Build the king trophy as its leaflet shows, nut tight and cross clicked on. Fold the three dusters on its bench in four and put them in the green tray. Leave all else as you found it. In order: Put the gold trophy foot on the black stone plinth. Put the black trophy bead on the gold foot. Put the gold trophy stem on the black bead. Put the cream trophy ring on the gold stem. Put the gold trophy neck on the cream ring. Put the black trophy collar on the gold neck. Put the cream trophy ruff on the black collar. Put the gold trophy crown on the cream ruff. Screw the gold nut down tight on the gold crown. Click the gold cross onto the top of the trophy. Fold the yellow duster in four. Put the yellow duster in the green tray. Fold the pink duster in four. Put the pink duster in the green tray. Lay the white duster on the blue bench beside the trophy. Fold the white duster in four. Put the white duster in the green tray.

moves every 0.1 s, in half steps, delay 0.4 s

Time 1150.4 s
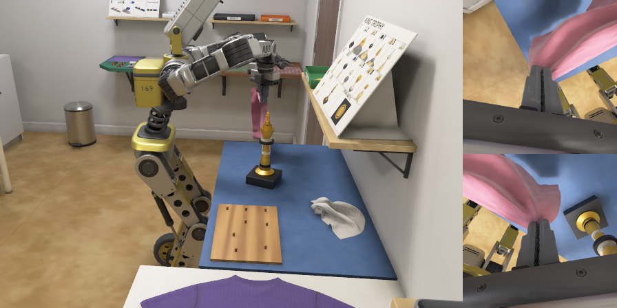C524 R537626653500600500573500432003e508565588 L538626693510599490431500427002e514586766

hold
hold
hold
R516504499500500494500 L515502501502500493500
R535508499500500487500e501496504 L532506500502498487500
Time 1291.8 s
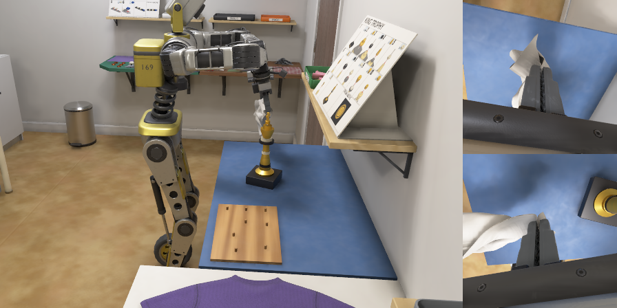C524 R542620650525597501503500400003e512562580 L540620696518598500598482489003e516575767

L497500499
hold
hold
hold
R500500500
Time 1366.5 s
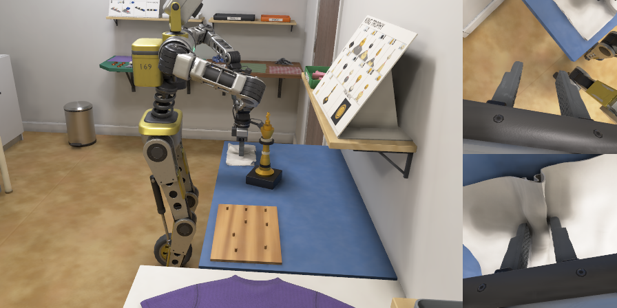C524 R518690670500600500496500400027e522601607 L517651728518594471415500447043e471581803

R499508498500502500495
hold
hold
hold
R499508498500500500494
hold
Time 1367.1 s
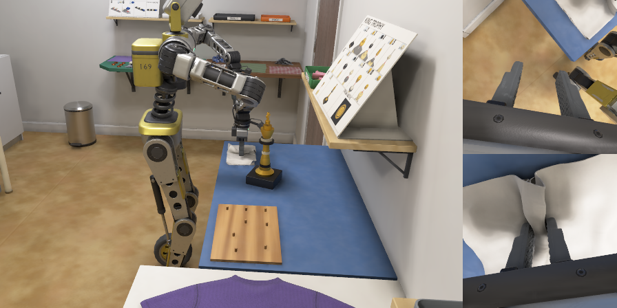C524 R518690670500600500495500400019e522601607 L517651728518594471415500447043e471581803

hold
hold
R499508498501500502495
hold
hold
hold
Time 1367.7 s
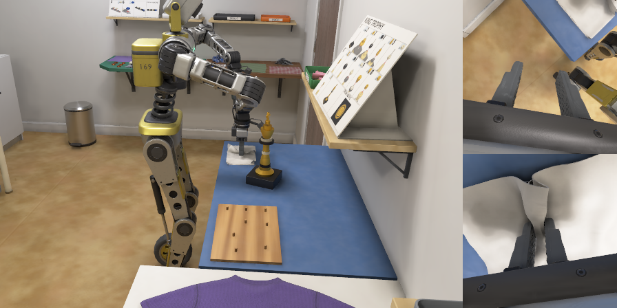C524 R518690670501600500495500400014e522601607 L517651728518594471415500447043e471581803

R499510498498500501494
hold
R499508498500500500495
R499508498500500500495
R499508498500500500495
hold
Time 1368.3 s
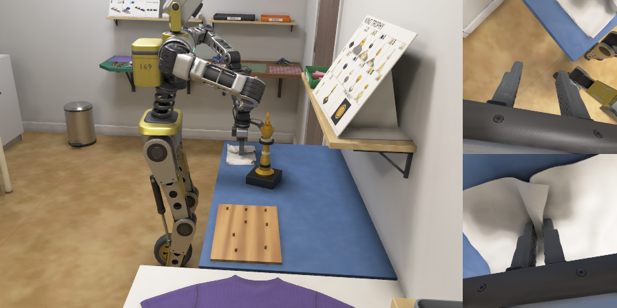C524 R518690670500600500495500400011e522601607 L517651728518594471415500447043e471581803

hold
R499500498
R499488498
R500474500
R500464500
R500462500
R500462500
R500464500
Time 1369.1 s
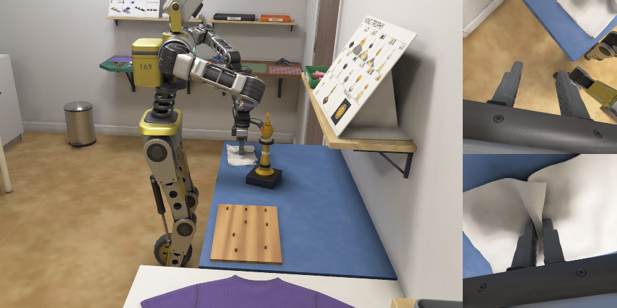C524 R518688670500600500495500400010e522599606 L518651728518594471415500447043e471581803

R500470500
R501478502
R500484500
hold
R500498500
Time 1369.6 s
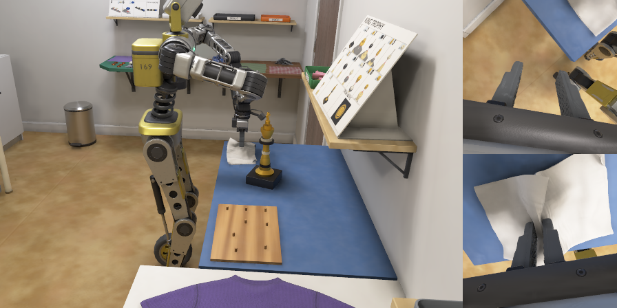C524 R518678670500600500495500400010e523594604 L518651728518594471415500447043e471581803

hold
hold
R500488500
R500474500
R500460500
R500452500e504464492
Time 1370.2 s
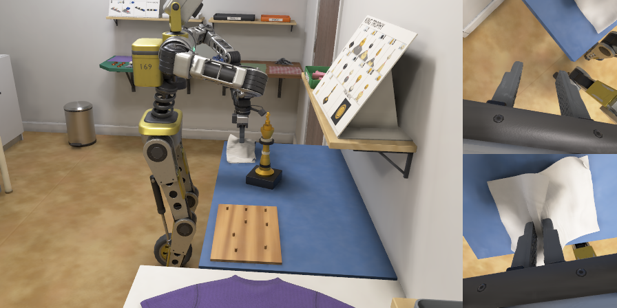C524 R518675670500600500495500400010e523593603 L518651728518594471415500447043e471581803

R502448499499496498500
R505448496499490498500
R507448496501486496500
R508448493502482493500
R512450492501478491500
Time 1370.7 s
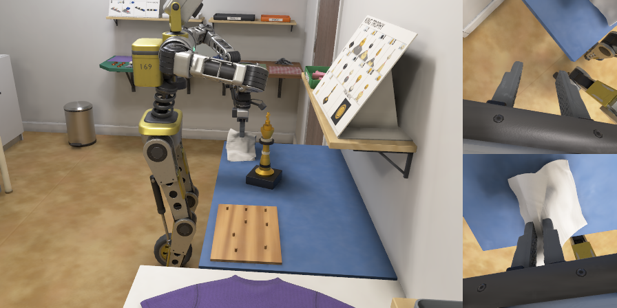C524 R518666670501600500496500400010e524585602 L518651728518594471415500447043e471581803

R514450491501474489500
R512454492501476489500
R511462494501478491500
R509472495500482494500
R507478496501488496500
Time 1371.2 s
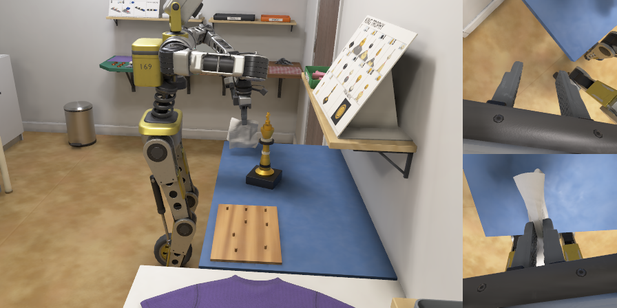C524 R520651668507600502513501401010e522576597 L518651728518594471415500447043e471581803

R503488497
hold
R500500500
hold
hold
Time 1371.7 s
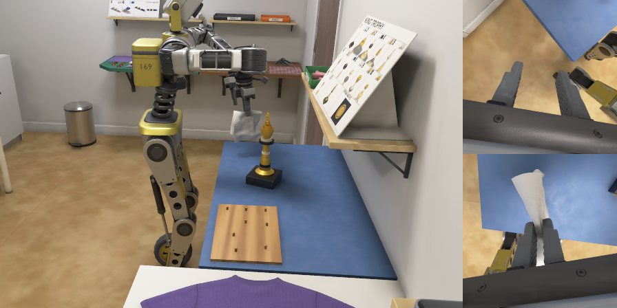C524 R523643666513599504529500404010e521572594 L518651728518594471415500447043e471581803

hold
hold
hold
hold
hold
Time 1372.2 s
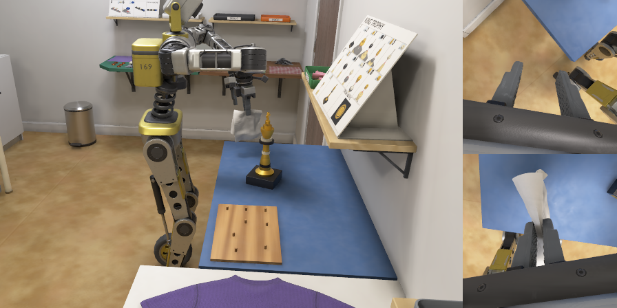C524 R523643666513599504529500404010e521572594 L518651728518594471415500447043e471581803

hold
hold
hold
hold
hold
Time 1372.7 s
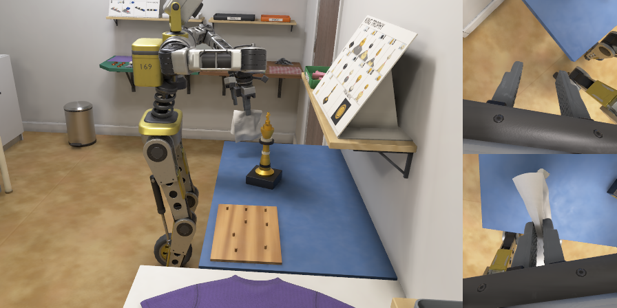C524 R523643666513599504529500404010e521572594 L518651728518594471415500447043e471581803

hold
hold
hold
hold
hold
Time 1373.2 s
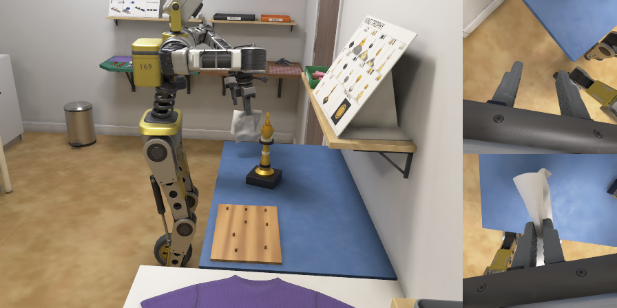C524 R523643666513599504529500404010e521572594 L518651728518594471415500447043e471581803

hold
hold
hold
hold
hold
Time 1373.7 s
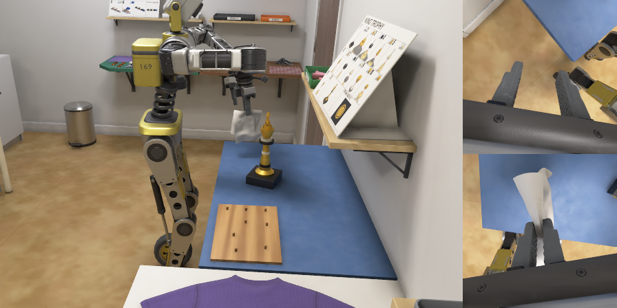C524 R523643666513599504529500404010e521572594 L518651728518594471415500447043e471581803

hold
R503490497497492497500
R506478494494486496500
R508468491492480494500
R511462488491474490500
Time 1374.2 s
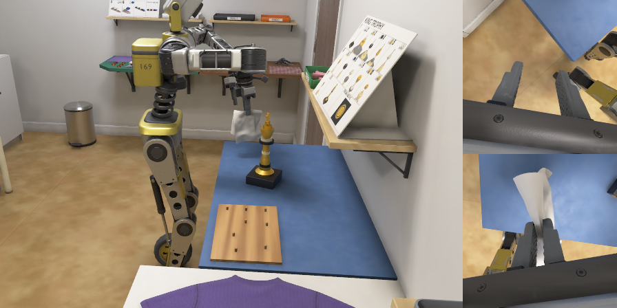C524 R523643666513599504529500404010e521572594 L518651728518594471415500447043e471581803

R513458487489472491500e492462496
R513458487489472491500e491462499
R513458489489472491500
R513458487489474491500
R513458487489474491500
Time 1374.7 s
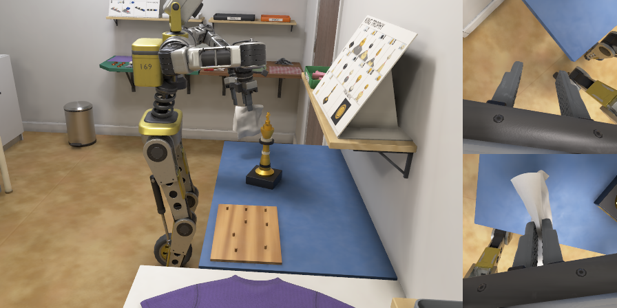C524 R525635664519598500545492411008e520564594 L518651728518594471415500447043e471581803

R513458487491472490500
R513458487491472490500
R513458489489472491500
R513458489488474489500
R515456487488474489500
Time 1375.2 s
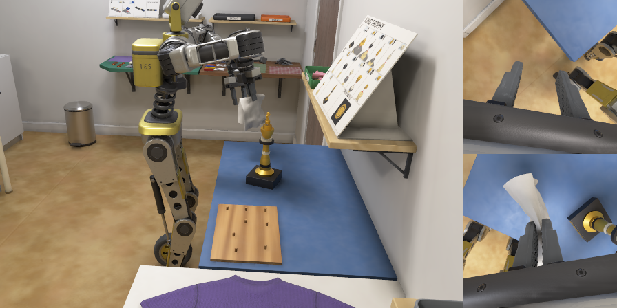C524 R529622660529596496567477429008e517557592 L518651728518594471415500447043e471581803

R518454486488474489500
R522452482488474489500
R527450479487476485500
R534446474488480483500e474476479
R539444472487484481500
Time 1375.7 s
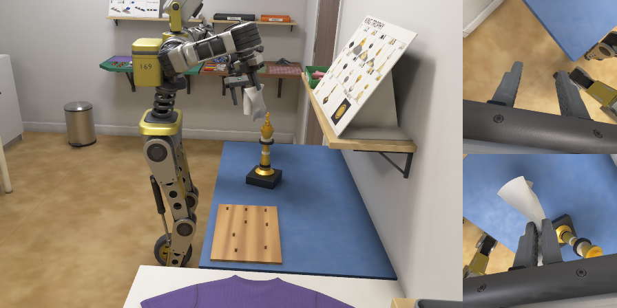C524 R533610657539592494579463452004e513551588 L518651728518594471415500447043e471581803

R543444471487486479500
R545446471489486478500
R545446469489488478500
R544444467489488478500
R543444469489488478500
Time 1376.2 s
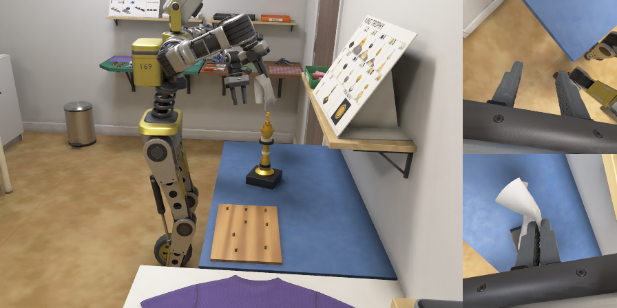C524 R542595650555583492579446472004e506545582 L518651728518594471415500447043e471581803

R539450472489490480500
R534458476490492482500
R526468483493492485500
R519476487495494491500
R510486492496498495500
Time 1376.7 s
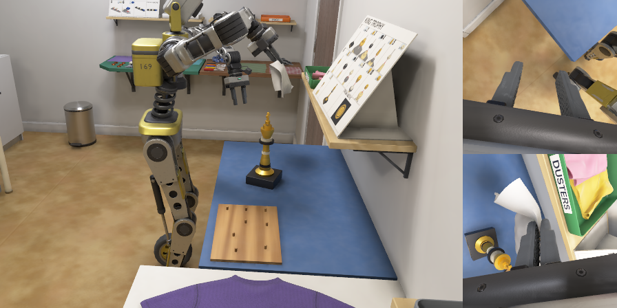C524 R553582642569572492570430486004e500545576 L518651728518594471415500447043e471581803

hold
hold
hold
hold
hold
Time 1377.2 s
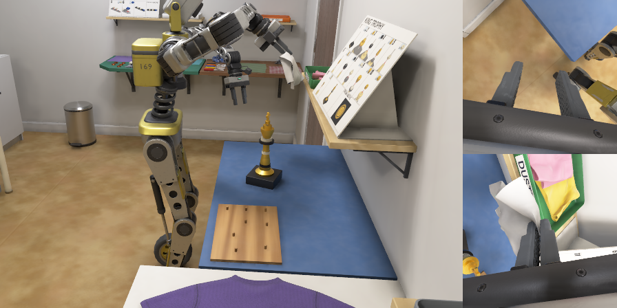C524 R558575639576564491564423493004e499545574 L518651728518594471415500447043e471581803

hold
hold
hold
hold
hold
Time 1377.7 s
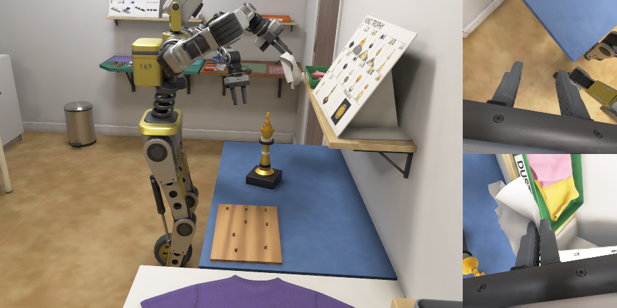C524 R558575639576564491564423493004e499545574 L518651728518594471415500447043e471581803

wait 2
R512500498
R525502498e501500502
R535504497e503500503
R542504495
R547504495
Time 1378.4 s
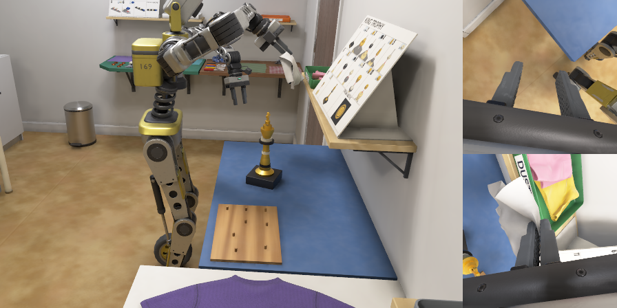C524 R559575639576564491564423493004e499545574 L518651728518594471415500447043e471581803

R549506495
R547506495500498500500
R545506496
R545506496501500502500
R547508495
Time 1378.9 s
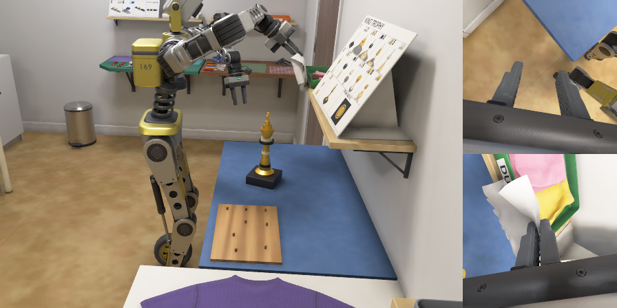C524 R571576637576564491564423493004e501546576 L518651728518594471415500447043e471581803

R547510495501500504500
R545510496501500504500
R542512495501500504500
R542514495502500506500
R542516495501500508500
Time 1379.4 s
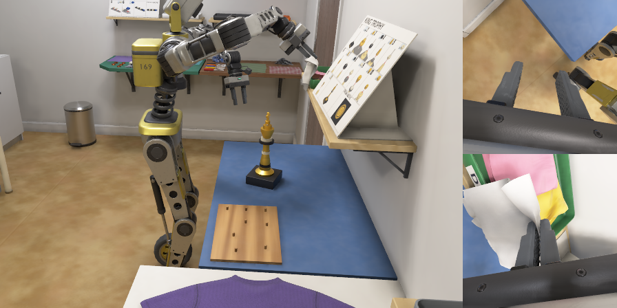C524 R584578636574566492566425493004e506549579 L518651728518594471415500447043e471581803

R543516497501500508500
R543518497501500508500
R541518495501500508500
R541520495501498510500
R541520497502498512500
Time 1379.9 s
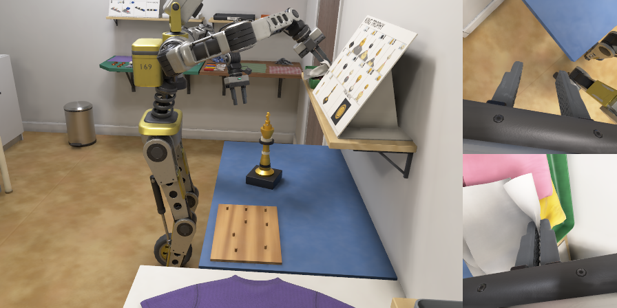C524 R596583635570571492571430492004e511552584 L518651728518594471415500447043e471581803

R537520496501500510500
R530518496501500508500
R522512497501500508500
R516508499
R508506499501500502500
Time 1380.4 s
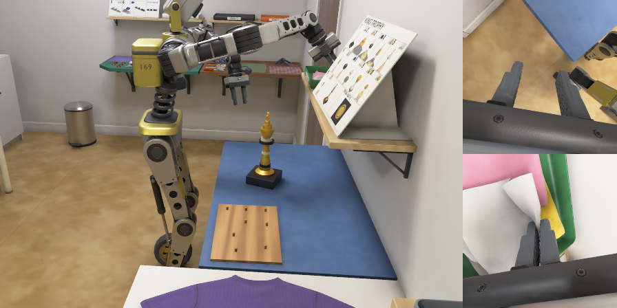C524 R607588634562578493578438492004e517555593 L518651728518594471415500447043e471581803

hold
hold
hold
R506502500499500498500
R514504498499500496506
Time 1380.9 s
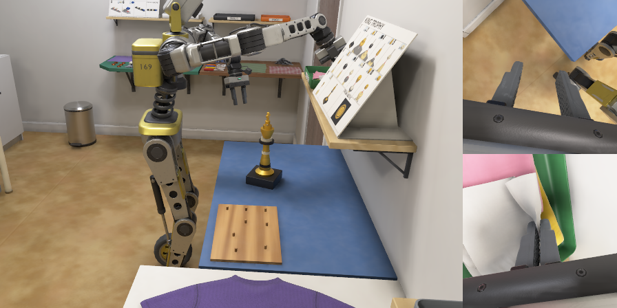C524 R610590633559581494580441492004e519557597 L518651728518594471415500447043e471581803

R516506499500500494500
R518504498499500492513
R520500498499500492500
R522496497499500490519
R522494497498500488500
R520490498498500488505
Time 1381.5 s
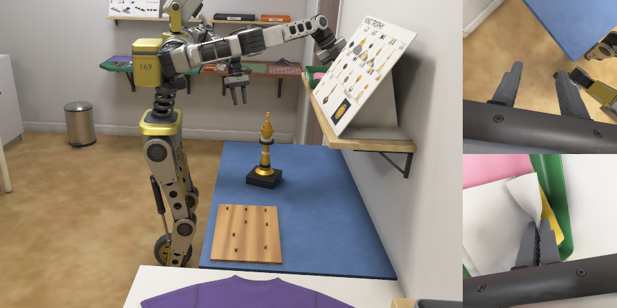C524 R613591633561579494578438492004e519558598 L518651728518594471415500447043e471581803

R520486498498500488500
R520484498499500490500
R518480498499500492500
R513474500500500494500
R503466501
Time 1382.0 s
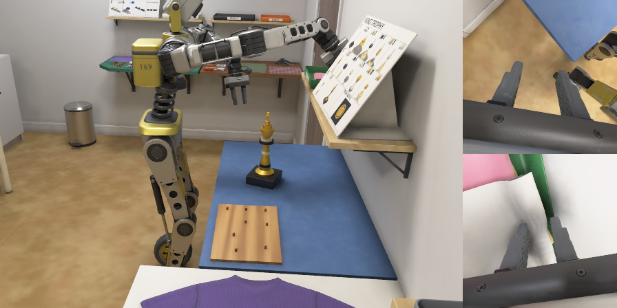C524 R620589632570571493571430493028e520559599 L518651728518594471415500447043e471581803

R490458501500500500506
R475448502e485466494
R463442504501500502503
R449446506501500504500
R439456507500500506503
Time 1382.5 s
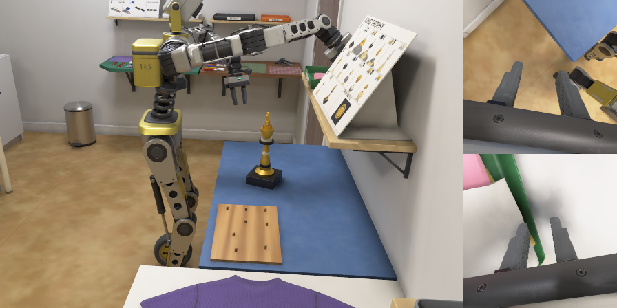C524 R622582632573568492568427493028e520556601 L518651728518594471415500447043e471581803

R435462506500500506500
R433466507501500508503
R437472506
R445476505500500506500
R458480505502500506500
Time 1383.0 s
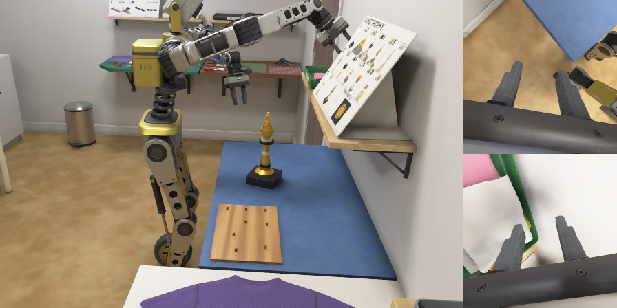C524 R609569633571570493570429493040e514547594 L518651728518594471415500447043e471581803

R470484504501500504500
R485494501
hold
R500502500
hold
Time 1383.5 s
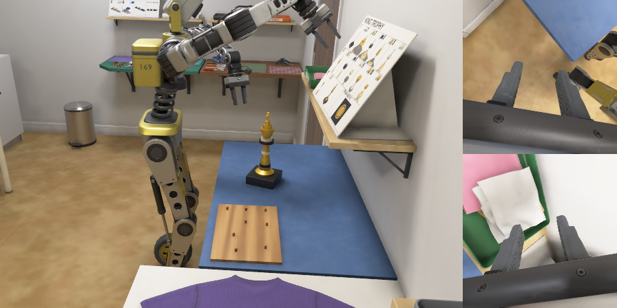C524 R594561635567574493573432492043e509543590 L518651728518594471415500447043e471581803

R496500501501500502503
R480504502
R459510505499500504505
R437518506501500508500
R421522509501500510504
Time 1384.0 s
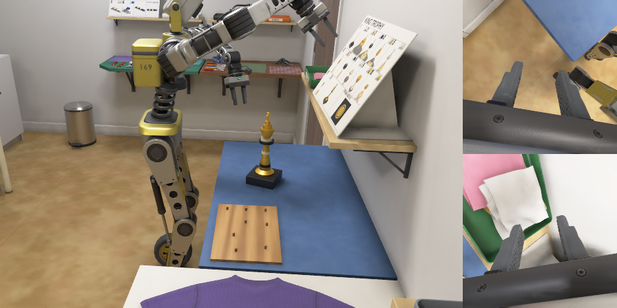C524 R593561635566574493574433492046e509542589 L518651728518594471415500447043e471581803

R415524511501500510500
R415524511501500510504
R415524509502502512500e477492476
R413524509502500512505
R413524509501500510500
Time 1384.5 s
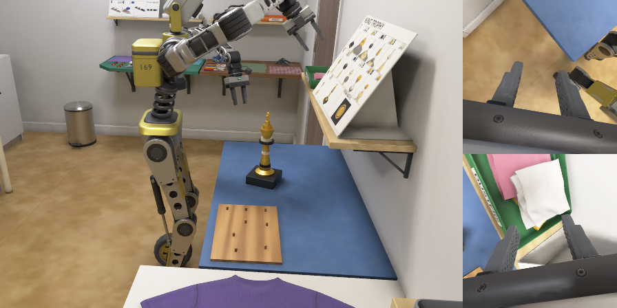C524 R573566637561579494579439492059e504542582 L518651728518594471415500447043e471581803

R415524509500500513504
R415522511500500513500
R413524511502500512504
R413524509502500512500e482492491
R415524509501500510503
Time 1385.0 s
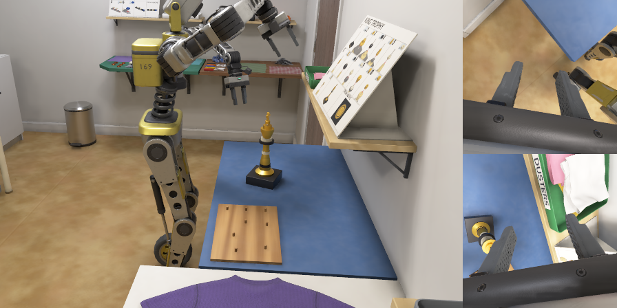C524 R552572640554584494584446491068e498541576 L518651728518594471415500447043e471581803

R423520510501500510500
R434518509501500510500
R447514507501500508500
R463510504
R480506502
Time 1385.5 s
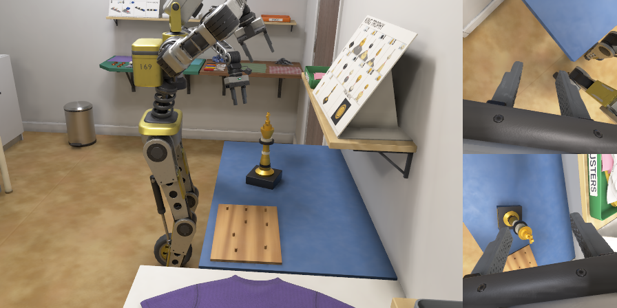C524 R529579642546589495588454491075e494540574 L517651728518594471415500447043e471581803

R494502502501500502503
hold
hold
R500500500
hold
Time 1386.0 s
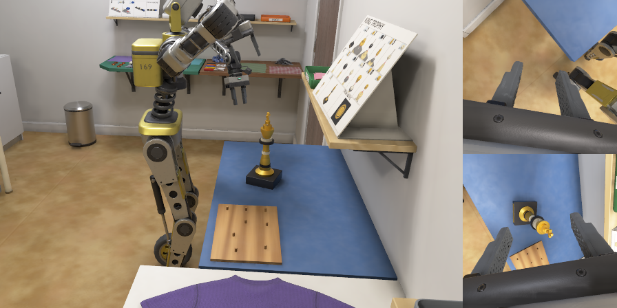C524 R520581643543590496590457491078e494539574 L518651728518594471415500447043e471581803

hold
R520498496500500500496
R544496492500500500491
R567494487e508512498
R581490484499500498495e508510499
R587490484e514512504
R589490484499500498495e518512509
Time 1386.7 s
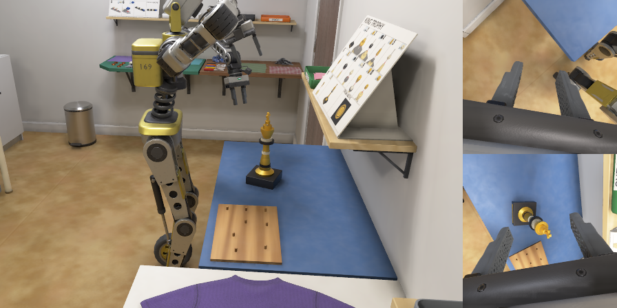C524 R527580642542591496590458491069e495540574 L518651728518594471415500447043e471581803

R589490484e518510511
R588490486499500498495
R588490486
R589490484501500496495
R589490484
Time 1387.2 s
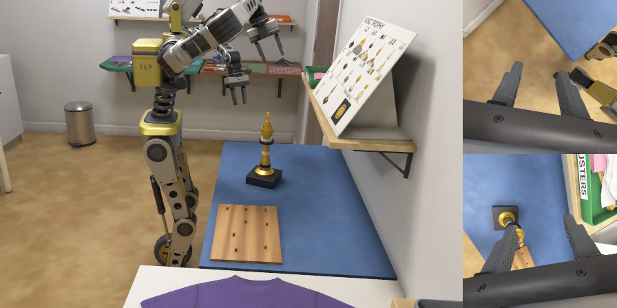C524 R551577638542590495590457491054e499543575 L518651728518594471415500447043e471581803

R588490486499500498495
R588490486499500498500
R590490485499500498495
R589490484501500496500
R589494484
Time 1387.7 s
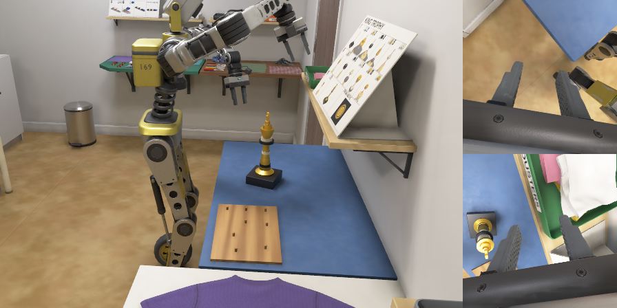C524 R575575633543590495589456490044e506545582 L518651728518594471415500447043e471581803

R587504484
R584518485
R573528487
R559532487499500498497
R545530490
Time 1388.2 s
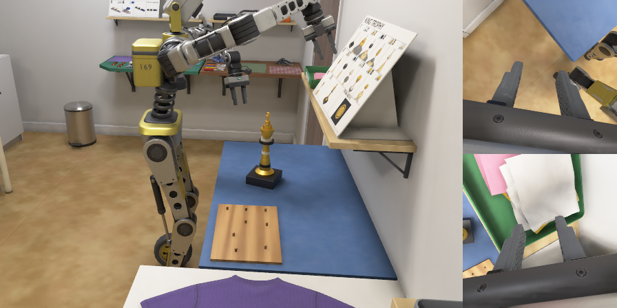C524 R596574629544589495589455490039e514548595 L518651728518594471415500447043e471581803

R532522494
R516512499
hold
hold
hold
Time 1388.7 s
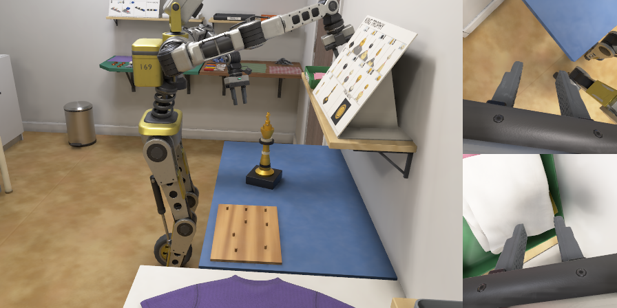C524 R611582625545589495589455490036e521554608 L518651728518594471415500447043e471581803

R502500499
hold
hold
hold
R498502501
R498506501
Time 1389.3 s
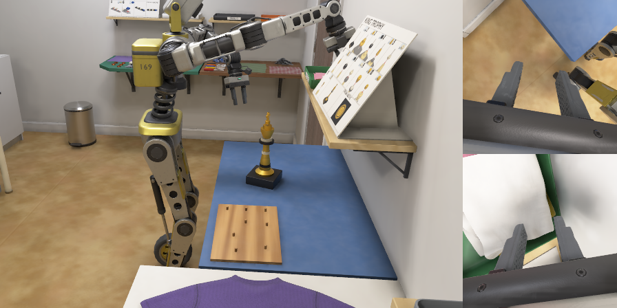C524 R612582625545589495589455490036e521554609 L518651728518594471415500447043e471581803

R499510498
R499512498
R497512497
R497510497
R497510499
R497512499
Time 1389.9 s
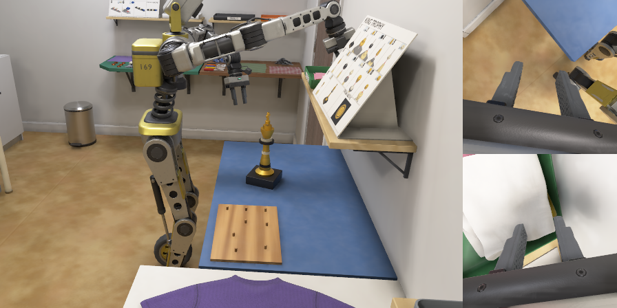C524 R612584625545589495589455490036e521555607 L518651728518594471415500447043e471581803

R497512499
R497510499
R496510499
R497510499
R497512497
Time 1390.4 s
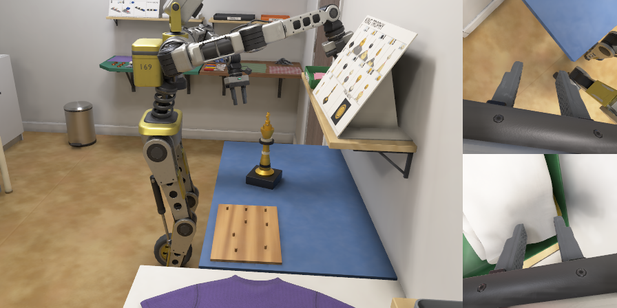C524 R611587625545589495589455490036e520556604 L518651728518594471415500447043e471581803

R497512499
R497512499
R497510499
R497510499
R497512499
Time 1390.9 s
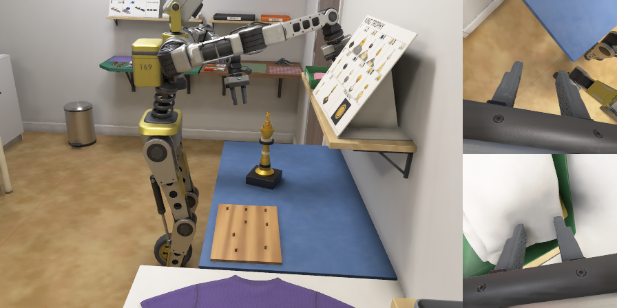C524 R610590624545589495589455490036e520557601 L518651728518594471415500447043e471581803

R497512499
R497510499
hold
hold
hold
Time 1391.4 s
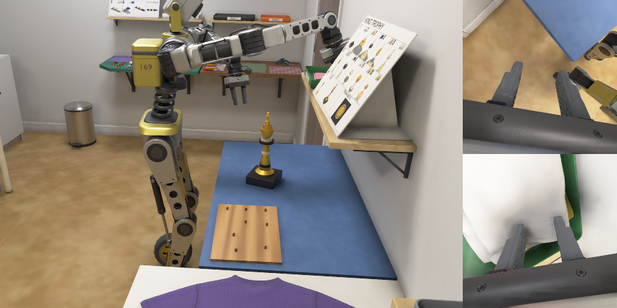C524 R609593624545589495589455490036e520558599 L518651728518594471415500447043e471581803

R500484500
R498468501
R492450502
R485442505500500500505
R472444511e485464494
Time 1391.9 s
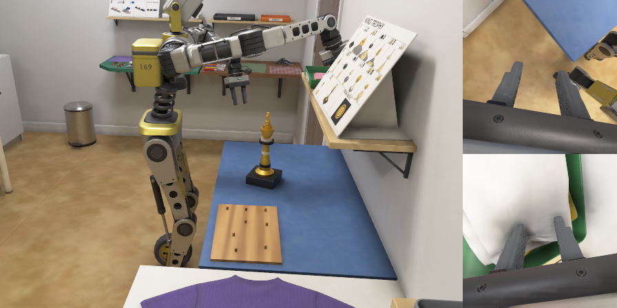C524 R609591624545589495589455490036e520558598 L518651728518594471415500447043e471581803

R459456517500500500506
R449464519
R445470520500500500504
R444472522
R446472522501500502504
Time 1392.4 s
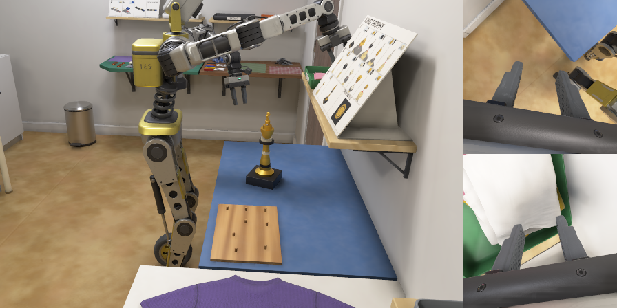C524 R603579626545589495588454490046e517550598 L518651728518594471415500447043e471581803

R450476520
R457480518
R466484513
R476488510
R487494506
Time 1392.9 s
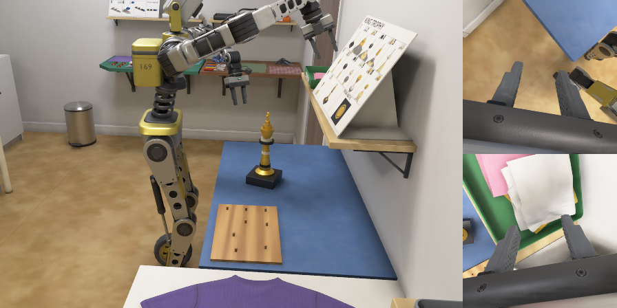C524 R588571632545589495589455490054e511545591 L518651728518594471415500447043e471581803

hold
hold
hold
R480504502500500500503
R458508505500500500507
